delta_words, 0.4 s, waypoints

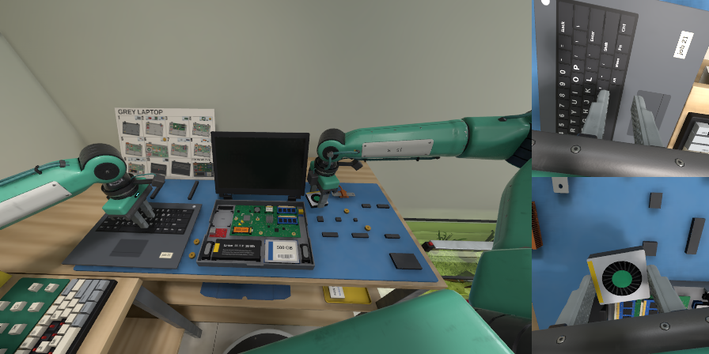R 178 461 416, 0 100 1, 19 1 -98, 59. L -355 445 313, 1 100 0, -4 0 -100, 26. Base. Camera 1341, 0 66 75, 100 0 0

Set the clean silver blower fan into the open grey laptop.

R left 127 near 61 cw 6 close 10 L left 1 B500500500
